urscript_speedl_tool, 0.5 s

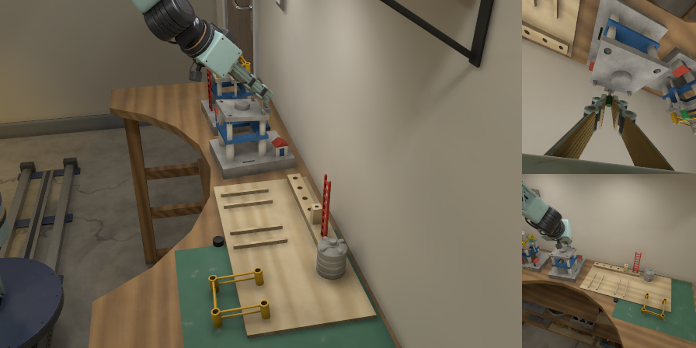R -1 575 1340, 60 71 38, -53 0 85, 14. Camera 772, 0 53 85, 100 1 0

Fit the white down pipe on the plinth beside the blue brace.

speedl(in_tool([0.008, -0.001, 0.007, 0.00, 0.00, 0.00]), a=5)
rq_move(245)
